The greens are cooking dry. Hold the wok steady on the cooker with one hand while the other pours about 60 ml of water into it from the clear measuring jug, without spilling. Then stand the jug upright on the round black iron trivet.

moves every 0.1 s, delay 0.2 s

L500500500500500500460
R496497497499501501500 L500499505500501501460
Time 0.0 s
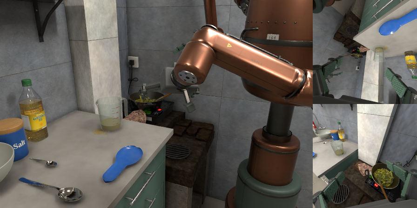C521 R534560601415551490472471591138e578441623 L508565436478556580402490480138e610546380

R490492493498502501500 L499497513499502503460
R480485487496503502500 L498494526498503506460
R471479482494504503500 L497491537496504509460
R462474477493504503500 L497489548495505511460
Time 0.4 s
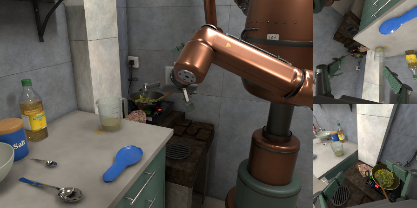C521 R532559600414550490473472592138e578441623 L508565438478556580402489481122e610546381

R455471472492504504500 L496486556495506513460
R449469471493503503500 L496485562494507514460
R447469469493503503500 L495485564494507515460
R445469469493501502500e502486489 L495485565494507515464
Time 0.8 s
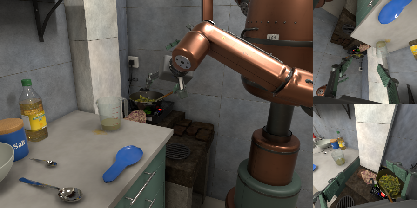C521 R518550592412546490479479595138e578435619 L506561455476557578404475489086e607548385

R445470468494500501500e501490492 L495486564494506515500
R445470468495498501500e500491493 L495485564494507515500
R446470467496496500500e500494495 L495485564494507515500
R447470467496495499500 L496485564494507515500
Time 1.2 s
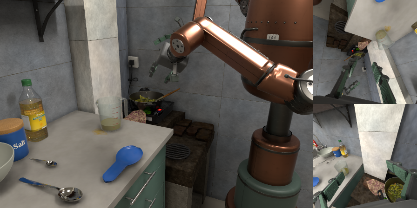C521 R499540581411544488481486597138e579431616 L504556477472559576409458499050e601549394

R448469466497493498500 L496484565493506515500
R450467464498492496500 L496484564493506515500
R453465463499490495500 L495484564493506514500
R457463461500489494500 L495485564493507514500
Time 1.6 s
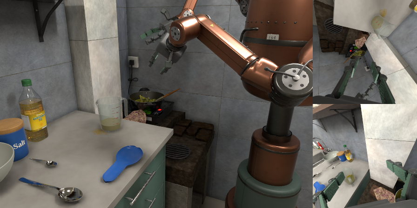C521 R481530570412545481475491596138e579429614 L502551499468560574418443510045e594548404

R461462459500487493500 L495485564493507514500
R466461457501486492500 L496485564493507514500
R472459457502484491500 L496485564493506514500
R480456457503483490500 L496485564493506514500
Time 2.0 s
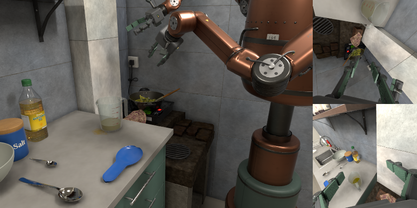C521 R466517556419551470462493592138e578429614 L500546521464560571430432522045e585543417

R487455457503483490500 L496485564493506514500e481476543
R494456459503484490500 L496485561493506514500
R499460462503485490500 L496486555493506513500
R503466468503487491500 L497488545494505510500
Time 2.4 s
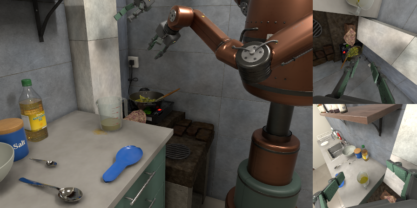C521 R459503541433561458444496583138e574433614 L499541544460561569443425533045e578536432

R505473474502490493500 L498491535496504508500
R504483483501493496500 L499494523497502505500
R503491490 L500497512499501503500
hold
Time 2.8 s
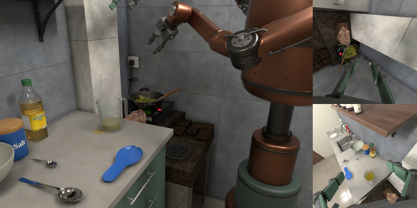C521 R460492531446569451433500574138e570431608 L497537559457561567455421542045e574528445

hold
hold
hold
hold
hold
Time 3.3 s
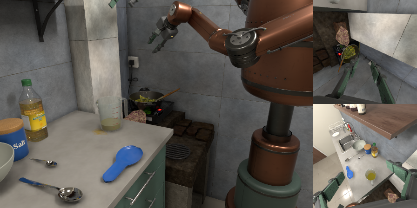C521 R460490529448569450431500572138e569430607 L497537561456560567456421543045e574527447

L500499499
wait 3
L501500499
R500501500 L501501499
R500505500e499505500 L501505499e499503499
R500509500e499510500 L501509500e499507499
R501513500e500514500 L500513500e499513499
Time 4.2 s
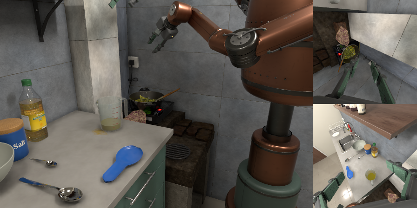C521 R460491529448569450431500572138e569430607 L497537561456560567456421543045e574527447

R501517500e500518500 L500516500e499517500
R501520499e500522500 L500520499e499522500
R500524499e499525499 L501524499e500525500
R500528499e499527500 L500528499e500528500
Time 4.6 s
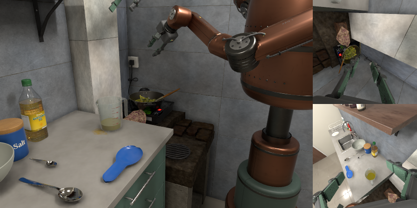C521 R460496530448569450431500572138e569434607 L497542561456560567456421543045e573531447

R500532500e498528500 L500532499e501530500
R501531500e499528500 L500531500e501529500
R501529500e499528500 L501529500e500529500
R500527499500500500500e499528500 L501528500e500528500
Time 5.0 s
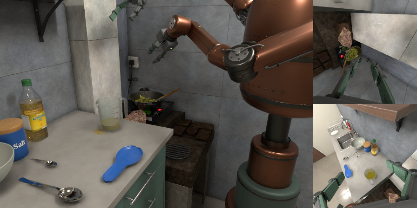C521 R460506529448569450431500572138e569443607 L497552561456560567456421543045e574540447

R500527499e499527500 L501527499e500528500
R500526499e499527500 L500527499e500527500
R500525500e500526500 L500525499e499526500
R501525500e499527501 L501525500e499526500
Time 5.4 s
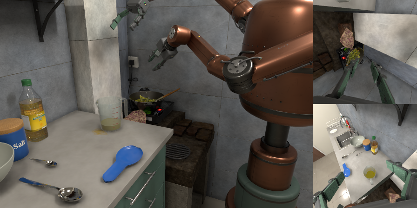C521 R460515529448569450431500572138e568453607 L497562561456560567456421543045e574550447

R501525499e499526500 L501524500e499526500
R501524499e499526500 L500524500e498526500
R500526499e499527500 L500526499e498527500
R500526499e499527500 L500526499e498527500
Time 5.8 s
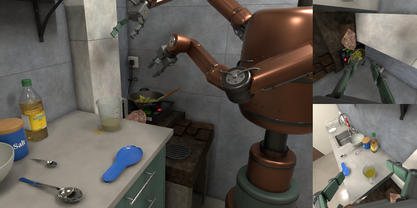C521 R460524530448569450431500572138e568462608 L497571561456560567456421543045e573559447

R500528500e498527501 L501527499e499528499
R501525499e499526501 L501525500e498527500
R501526499e499527501 L501526500e498528500
R501525499e499527501 L500526500e498528500
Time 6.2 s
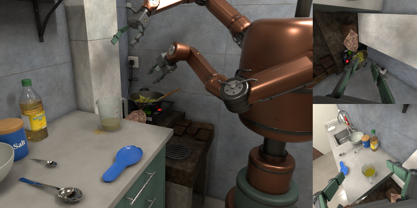C521 R460533530448569450431500572138e568471608 L497580561456560567456421543045e573569446

R500526500e499527501 L500526499e498528500
R500525500e498526501 L500525499e498527500
R500525500e498526501 L501524500e498527499
R500524499e498526501 L500524500e497527500
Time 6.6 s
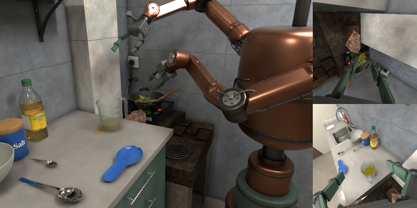C521 R460542529448569450431500572138e568480608 L497589561456560567456421543045e572578446

R500527499e498527501 L500526499e497528500
R500527499e498528501 L500527499e497528499
R500526500e498528502 L500526499e497528499
R501524500e498527502 L501525500e497528499
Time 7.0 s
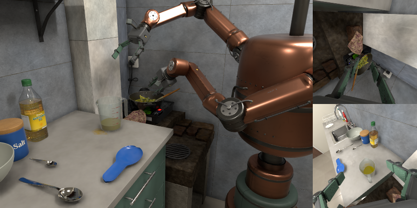C521 R460551529448569450431500572138e567489609 L497597561456560567456421543045e571587446

R501525499e498527502 L501525500e497528500
R501524499e498527502 L501524500e497528500
R500525499e498527502 L500525500e496528500
R500525500e498528502 L500525500e496528500
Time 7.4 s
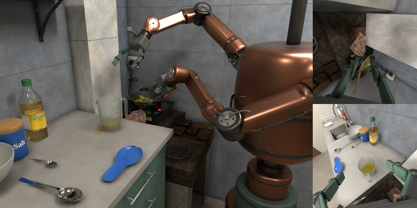C521 R460560529448569450431500572138e567498610 L497606561456560567456421543045e570597446

R501526500e497529502 L500525500e496529499
R501527500500500499500e497530503 L501526499e496530499
R501525499e497529503 L500526499e496530499
R500525499e497529503 L500526499e496529499
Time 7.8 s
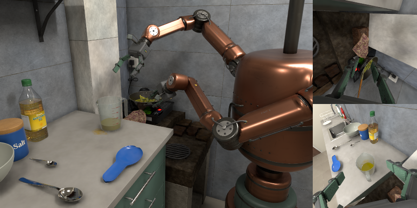C521 R460569529448569450431500572138e566508610 L497615561456560567456421543045e569607446

R500524499e498529503 L500524500e496528500
R500525500e498530504 L501524500e495529500
R501526500e498532505 L501526500e495530500
R501526500e497532505 L501526500e495531499
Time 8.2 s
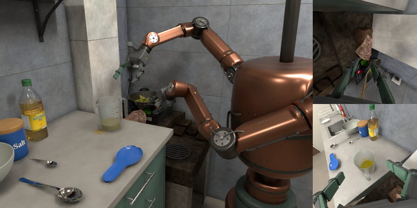C521 R460578529448570450431500572138e565518612 L497624561456560567456421543045e568617445

R501524499e497533505 L500524500e494530500
R501520500e498533505 L501520500e493528500
R501515500e498530505 L501516500e493524500
R501512500e498523505 L501512500e495518500
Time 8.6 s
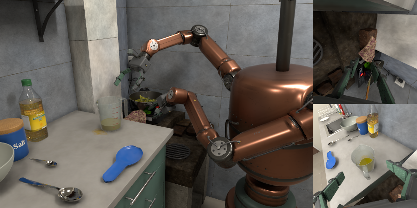C521 R460586529448570450431501572138e564529613 L497633561456560567456421543045e566627445

R501507499e499515503 L500508500e497511500
Le499506500
L501501499
R501501500
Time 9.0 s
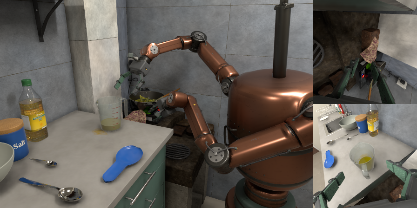C521 R460590529448570450431501572138e564538615 L497636561456560567456421543045e564634445

R501500500500500501500
hold
hold
hold
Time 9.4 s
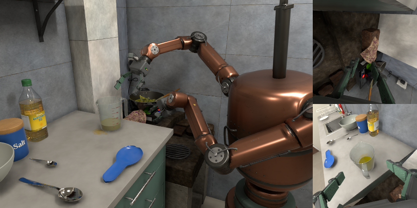C521 R460590529448569450431500572138e564538615 L497636561456560567456421543045e564635445

R497506495 L501498509501501502500
R492512491 L503496520502503504500e496491506
R485520485 L504493537503505507500e494484512
R480525481 L503492547504506509500e491478516
R478530478500500500500 L502492554506507511500e492476521
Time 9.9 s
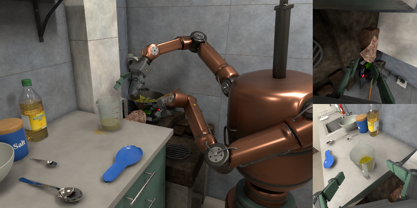C521 R459592528448569450431500572138e563538614 L498636563456559568458420542045e564634446

R477532477 L499495556507507512500e492474522
R477532477 L496498556507508513500e494473524
R477531477 L493502553507508513491e499477528
R480527480 L491504544506508512500e504485529
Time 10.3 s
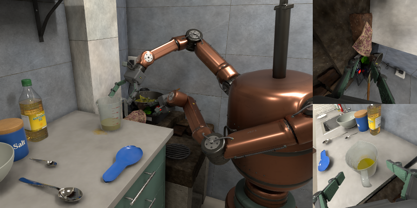C521 R452601521448570450431500572138e555534605 L498634581455550574471413541045e561626453

R484522484 L491505534506507510500e508493527
R489515489 L492504524504505508500e507496521
R492510492 L494504516503503505500e505496516
L496503509502502503500
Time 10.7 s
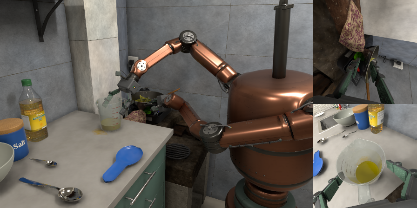C521 R445611514449570450431500572138e546536597 L495635597456538581487408536036e561619462

hold
hold
R500499499500500500466 L501499500500500500473
hold
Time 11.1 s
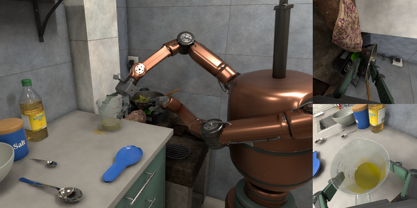C521 R443614513448570450431500572138e543537595 L493636601457534584492406534036e562618466

hold
hold
hold
hold
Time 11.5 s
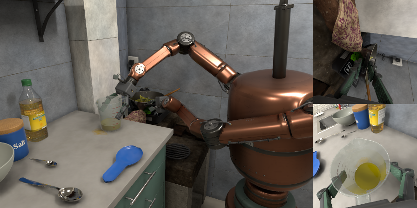C521 R443614512448570450431500572123e543537595 L493636601457534584492406534020e562618467

L500501499500500500497
hold
hold
R500500500500500500490
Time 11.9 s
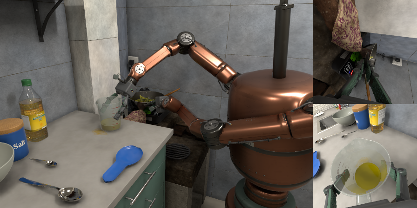C521 R443614512448570450431500572111e543537595 L493636601457534584492406534010e562618467

hold
R500498500
R500495500
R500489500
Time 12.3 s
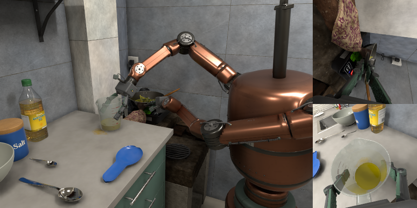C521 R443614512448570450431500572111e543538595 L493636601457533584492406533009e563618467

R500483499
R501479499
R502480499
R501485500
